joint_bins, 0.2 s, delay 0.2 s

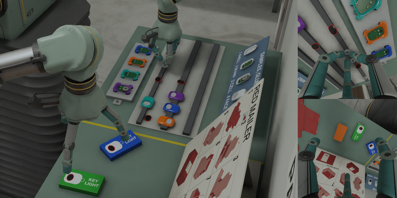R joints 114 63 -99 96 -123 126 78, 464 -411 220, 0 0 -100, 0 100 0, 142, tips 0 -82 147, 71 41 147, -71 41 147. L joints 102 36 -117 114 -112 81 -124, 446 164 34, 0 0 -100, -100 -7 0, 14, tips 0 15 147, 13 -7 147, -13 -8 147. Torso joints 293. Camera 821 -1009 946, -26 70 -66, 93 36 2

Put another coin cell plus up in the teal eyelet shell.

128 128 128 128 128 128 128 255 128 128 128 128 128 128 128 128 128 125 127 127 127 126 126 130 26 128 128 128 128 128 128 128 128 128 128
